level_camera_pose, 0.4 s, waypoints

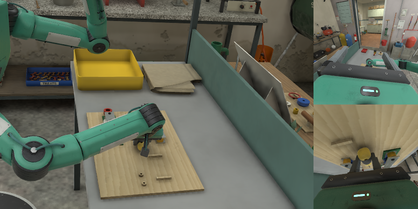R 30 789 1167, -9 82 56, -98 1 -18, 33. L -110 287 1313, 58 7 -81, -80 22 -56, 110. Camera 1665, 5 48 88, 99 -11 0
R507697542491582556402501482033 L472572578558507419420522444110

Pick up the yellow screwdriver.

R507694542493580560407517467023
